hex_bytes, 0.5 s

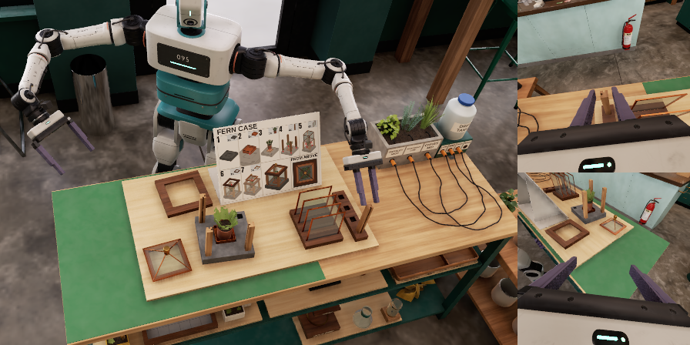R -486 1399 1233, 66 62 -42, -53 0 -85, 128. L 539 1397 1135, 25 63 -73, -95 0 -32, 39. Base. Camera 1600, 8 75 66, 99 -11 0

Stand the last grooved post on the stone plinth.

80080080080080080000F7148019CC800800800B1A800800800
